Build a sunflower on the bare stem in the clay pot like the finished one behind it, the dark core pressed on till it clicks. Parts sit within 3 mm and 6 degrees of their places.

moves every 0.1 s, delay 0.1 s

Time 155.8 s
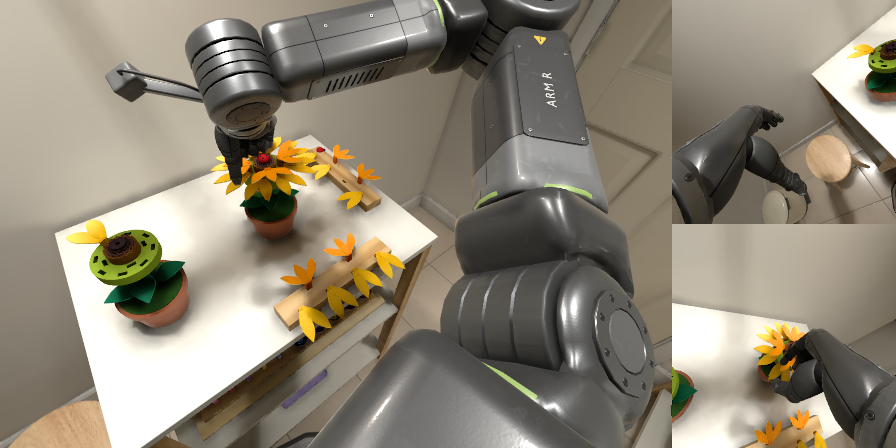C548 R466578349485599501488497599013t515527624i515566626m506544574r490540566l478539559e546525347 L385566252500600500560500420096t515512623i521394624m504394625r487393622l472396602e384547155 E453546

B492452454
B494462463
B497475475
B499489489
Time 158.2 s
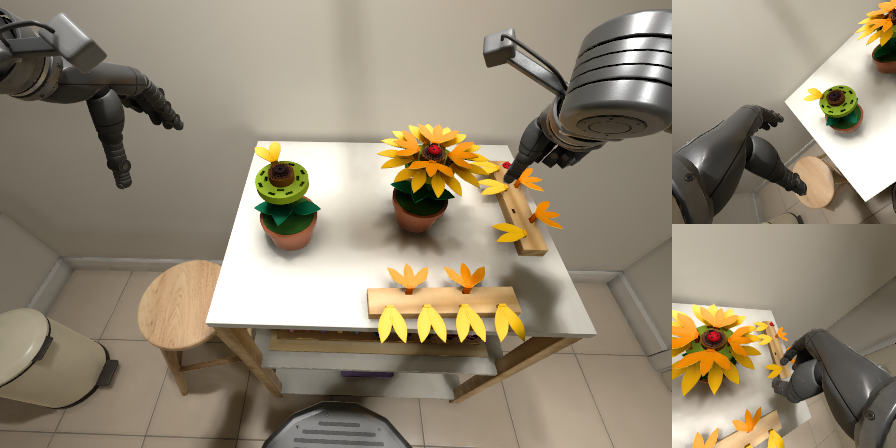C553 R569577335492599512568497573013t515527624i515566626m506544574r490540566l478539559e623523270 L442565334500600500477500403096t515512623i521394624m504394625r487393622l472396602e373546274 E503549

hold
hold
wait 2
R502500493500492500500
R503501486499485499500
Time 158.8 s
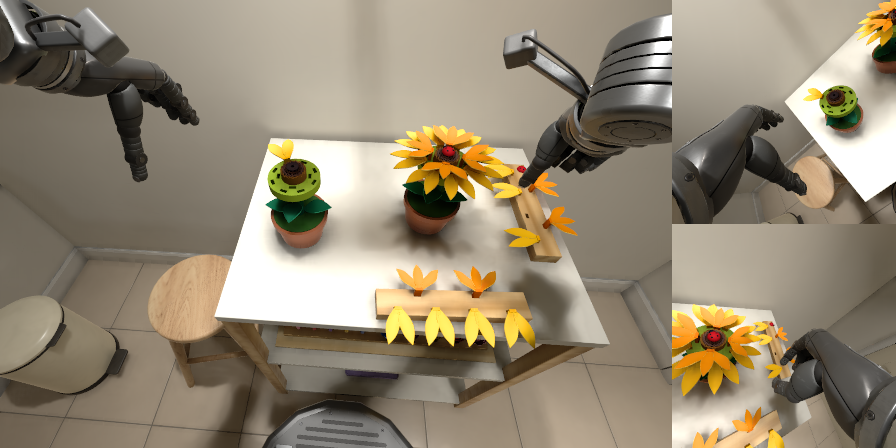C553 R571577333492599512570497571013t515527624i515566626m506544574r490540566l478539559e624523267 L445565336500600500475500403096t515512623i521394624m504394625r487393622l472396602e374546277 E505549

R505503482499481499500
R504504482499480499500
R504505482499479500500
R504506483499479500500
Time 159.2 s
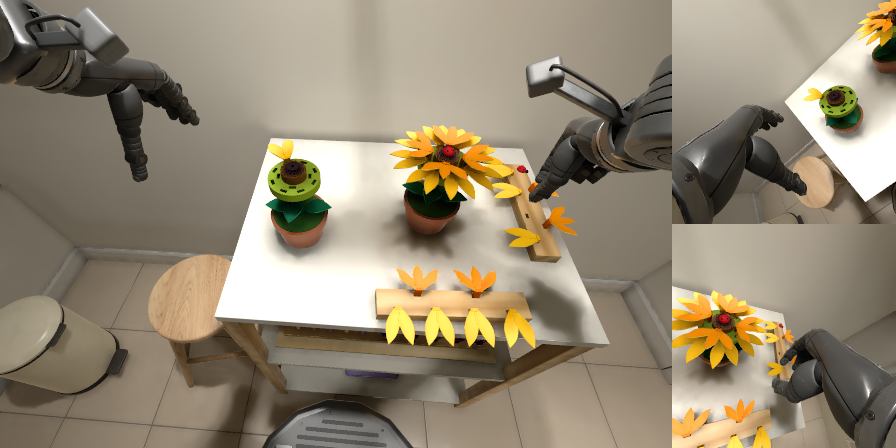C553 R573578327491599509551497586013t515527624i515566626m506544574r490540566l478539559e631529258 L445565336500600500475500403096t515512623i521394624m504394625r487393622l472396602e374546277 E505549

R504507484500480499500
R503508485500480499500
R503509485499480499500
R503511486499480499500
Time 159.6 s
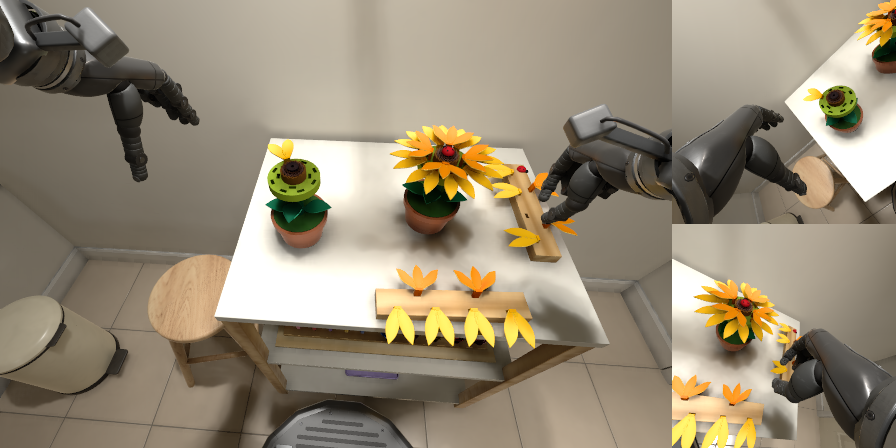C553 R574581321490599506524497597013t515527624i515566626m506544574r490540566l478539559e636537246 L445565336500600500475500403096t515512623i521394624m504394625r487393622l472396602e374546277 E505549

R502512486500480499500
R502512487500479499500
R503513488499479499500
R503513489499480499500
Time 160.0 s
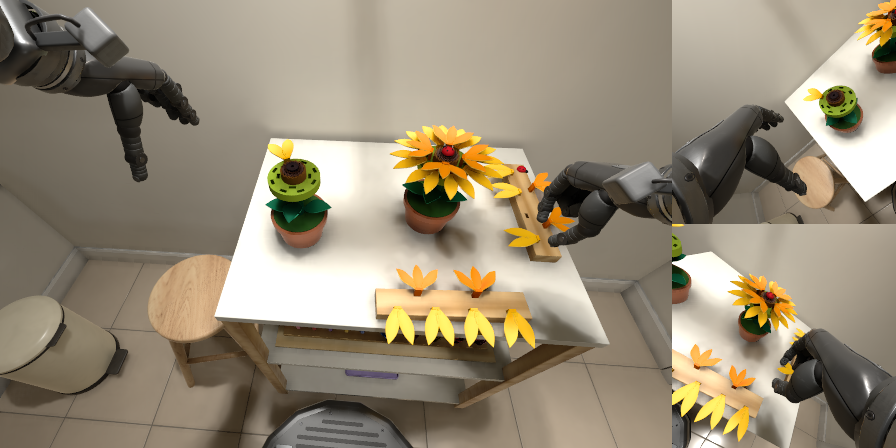C553 R575586315491600502496497600013t515527624i515566626m506544574r490540566l478539559e638544235 L445565336500600500475500403096t515512623i521394624m504394625r487393622l472396602e374546277 E505549

R502514490500480499500
R501515490500480498500
R501516491500479498500
R501516492500479499500
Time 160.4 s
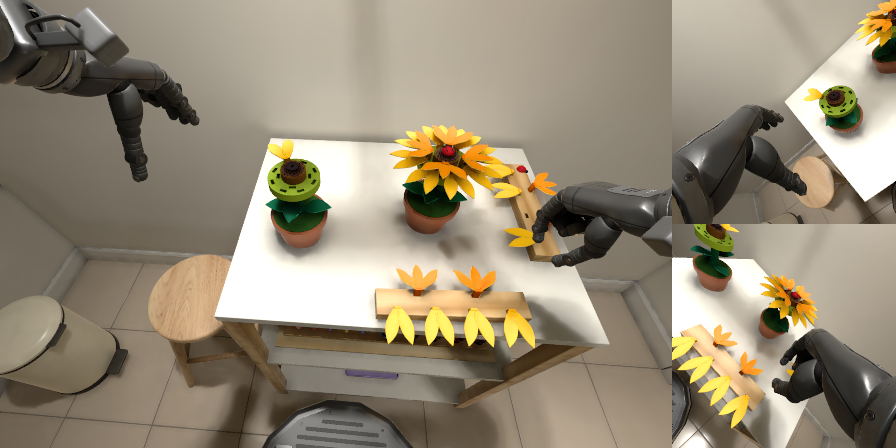C553 R576592310493600499468498595013t515527624i515566626m506544574r490540566l478539559e639549229 L445565336500600500475500403096t515512623i521394624m504394625r487393622l472396602e374546277 E505549

R502516493501479499500
R502516494501480499500
R501517494501480499500
R501517495500480499500
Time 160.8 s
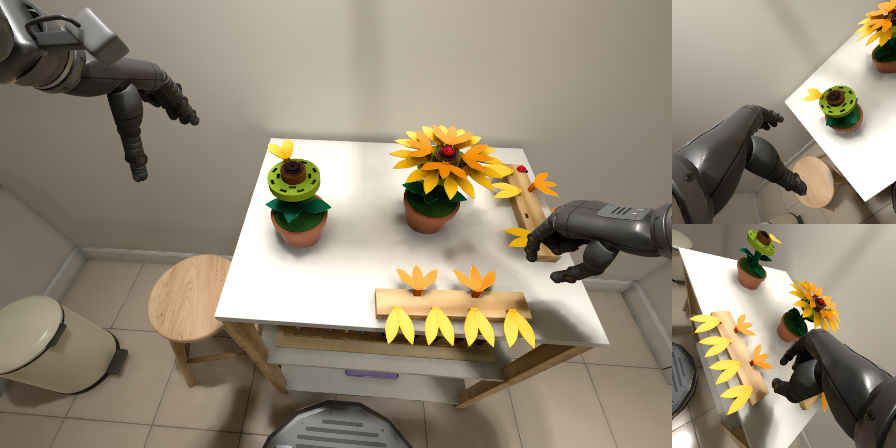C553 R576599307495600498442499581013t515527624i515566626m506544574r490540566l478539559e639551226 L445565336500600500475500403096t515512623i521394624m504394625r487393622l472396602e374546277 E505549

R500517495500479499500
R500517496501479499500
R500518496501480499500
R501518497501480499500
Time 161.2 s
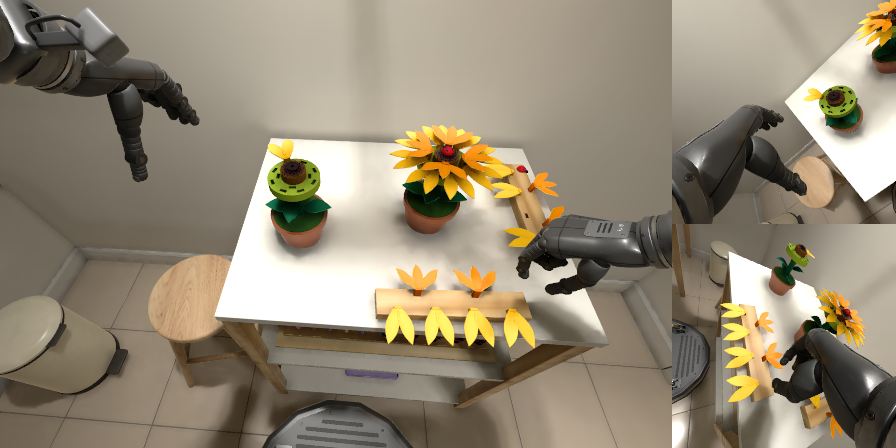C553 R577606305497600497421499562013t515527624i515566626m506544574r490540566l478539559e639550228 L445565336500600500475500403096t515512623i521394624m504394625r487393622l472396602e374546277 E505549

R501517497501479499500
R500517498501479499500
R500518499502479499500
R500518499501480499500
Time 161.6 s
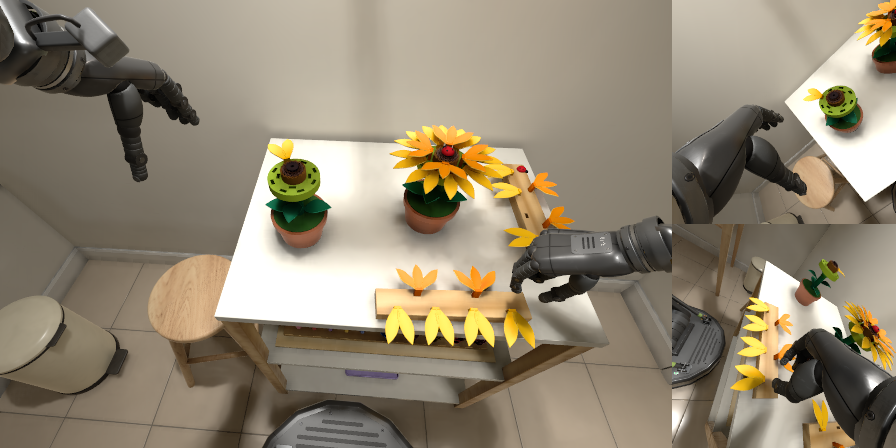C553 R577613304498600498407499537013t515527624i515566626m506544574r490540566l478539559e639549234 L445565336500600500475500403096t515512623i521394624m504394625r487393622l472396602e374546277 E505549

R500515499501483499500e499495518
R500512499501486499500
R500509500501488500500
R499508499501490500500
